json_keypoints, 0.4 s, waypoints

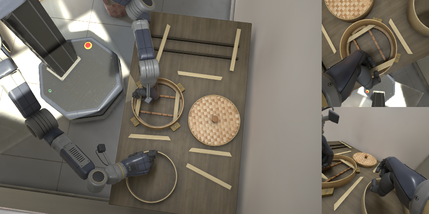R 686 -152 138, 0 51 -86, 68 63 37, 11, tips 17 28 107, 17 66 107, 6 43 74, -10 40 66, -22 39 60. L 517 6 69, -45 -50 -74, -66 -37 65, 5, tips 18 -32 106, 18 -60 108, 6 -43 69, -9 -41 61, -21 -40 55. Base. Camera 810 -209 1463, -14 17 -98, 80 60 -1
{"right": {"points": [685.9, -213.5, 240.8, 675.0, -162.2, 131.8, 696.2, -142.4, 143.4], "thumb": [17.1, 28.4, 106.6], "index": [17.4, 65.9, 107.3], "middle": [6.3, 43.3, 74.2], "ring": [-9.8, 39.9, 66.0], "little": [-21.6, 39.2, 59.8]}, "left": {"points": [571.2, 65.8, 158.0, 508.7, 1.3, 77.5, 525.2, 10.5, 61.2], "thumb": [17.6, -31.6, 106.1], "index": [18.1, -59.7, 107.6], "middle": [6.4, -43.4, 68.6], "ring": [-9.5, -40.8, 61.2], "little": [-21.2, -40.4, 55.3]}, "base": [0.0, 0.0, 0.000]}

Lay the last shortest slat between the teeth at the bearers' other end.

{"right": {"points": [685.9, -213.4, 240.9, 675.0, -162.1, 131.8, 696.1, -142.5, 143.3], "thumb": [16.8, 28.5, 106.8], "index": [17.4, 65.9, 107.2], "middle": [6.2, 43.3, 74.3], "ring": [-9.8, 39.9, 66.1], "little": [-21.4, 39.3, 60.0]}, "left": {"points": [566.9, 70.9, 128.2, 508.9, 1.8, 48.2, 524.1, 10.3, 33.2], "thumb": [17.5, -32.5, 105.3], "index": [18.2, -58.0, 106.5], "middle": [6.3, -43.4, 69.2], "ring": [-9.5, -40.9, 60.9], "little": [-20.7, -39.8, 55.7]}, "base": [0.0, -0.3, 0.000]}
